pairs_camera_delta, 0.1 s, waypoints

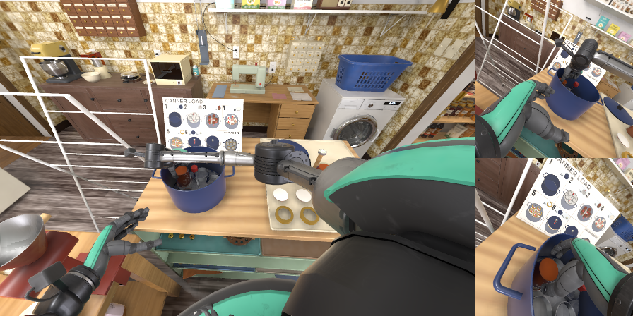R -240 44 665, -4 66 75, 16 -74 66, 67, tips 15 6 125, 24 88 126, 6 88 126, -10 39 63, -21 39 58. L -235 184 424, 68 -4 74, 63 54 -56, 90, tips 15 6 124, 21 -99 126, 4 -100 125, -12 -100 122, -28 -100 105. Base. Head -32 42. Camera 598, 1 -73 -68

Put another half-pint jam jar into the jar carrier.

R: position x=+5 y=-43 z=-41 grip=+1 thumb thumb_x=+0 thumb_y=+0 thumb_z=+0 index index_x=+0 index_y=+0 index_z=+0 middle middle_x=+0 middle_y=+0 middle_z=+0 ring ring_x=+0 ring_y=+0 ring_z=+1 little little_x=+0 little_y=+0 little_z=+1 | L: position x=+0 y=+0 z=+0 rotation rx=+0.0 ry=-0.3 rz=+0.6 thumb thumb_x=+0 thumb_y=+0 thumb_z=+0 index index_x=+0 index_y=+0 index_z=+0 middle middle_x=+0 middle_y=+0 middle_z=+0 ring ring_x=+0 ring_y=+0 ring_z=+0 little little_x=+0 little_y=+0 little_z=+0 | base forward=+0 left=-1 turn_left=+0.0 | head pan=+0.3 tilt=-0.5
